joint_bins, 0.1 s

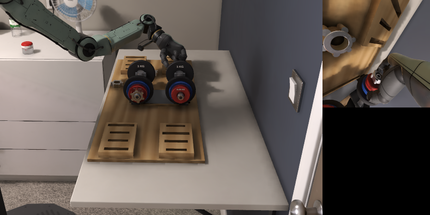R joints -11 40 61 -61 -92 -22, 717 -107 91, -39 -88 -29, 87 -25 -42, 45, tips 20 14 148, 20 102 150, 7 52 89, -13 48 79. Torso joints 668. Base. Camera -144 -1385 738, 46 75 -48, 85 -52 1

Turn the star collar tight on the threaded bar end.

128 129 132 128 126 124 98 128 128 128 127 128 128 128 128 128 128 128 128 128 128 128 128
